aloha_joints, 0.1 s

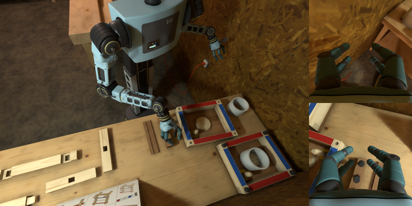R joints -6 17 -29 115 -13 -66 129, 473 -144 145, 68 -2 -74, -4 -100 -1, 32, tips 18 -24 131, 19 24 131, -19 24 131, -19 -24 131. L joints -49 1 60 113 67 -46 53, 177 586 150, 63 32 -71, 46 -89 1, 48, tips 19 32 131, 19 -32 131, -19 -32 131, -19 32 131. Torso joints 837. Base. Camera 571 -379 906, -39 32 -86, 58 81 4
[-0.862, 0.011, 1.044, 1.969, 1.165, -0.795, 0.933, 0.43, 0.019, 0.032, 0.131, 0.019, -0.032, 0.131, -0.019, -0.032, 0.131, -0.019, 0.032, 0.131, -0.107, 0.297, -0.501, 2.001, -0.226, -1.148, 2.249, 0.28, 0.018, -0.024, 0.131, 0.019, 0.024, 0.131, -0.019, 0.024, 0.131, -0.019, -0.024, 0.131, 0.837, 0.000, 0.000, 0.000]

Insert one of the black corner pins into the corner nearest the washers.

[-0.862, 0.011, 1.044, 1.969, 1.164, -0.795, 0.933, 0.43, 0.019, 0.032, 0.131, 0.019, -0.031, 0.131, -0.019, -0.031, 0.131, -0.019, 0.032, 0.131, -0.123, 0.279, -0.497, 1.997, -0.279, -1.153, 2.288, 0.29, 0.018, -0.024, 0.131, 0.019, 0.025, 0.130, -0.019, 0.024, 0.131, -0.019, -0.024, 0.131, 0.837, 0.000, 0.000, 0.000]
